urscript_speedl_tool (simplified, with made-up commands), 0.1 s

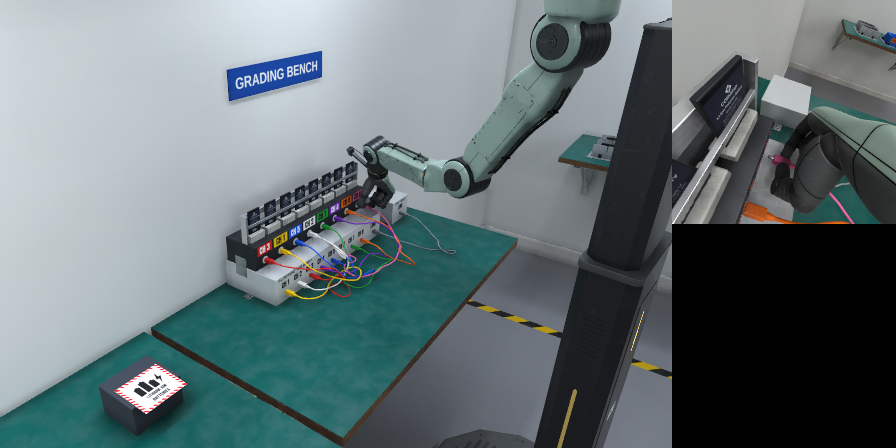R 113 760 1643, -38 93 -1, 65 28 70, 1, tips 23 39 128, 25 65 131, 8 54 75, -13 52 67. Base. Camera 860, 1 45 90, 100 -2 0

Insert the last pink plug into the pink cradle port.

speedl(in_tool([0.016, 0.001, 0.014, 0.00, 0.00, 0.00]), a=5)
rq_move(255)
set_thumb([0.000, -0.010, -0.001])
set_index([0.001, 0.010, 0.000])
set_middle([0.000, 0.000, 0.000])
set_ring([0.000, 0.000, 0.000])
set_base([0.000, 0.000, 0.00])
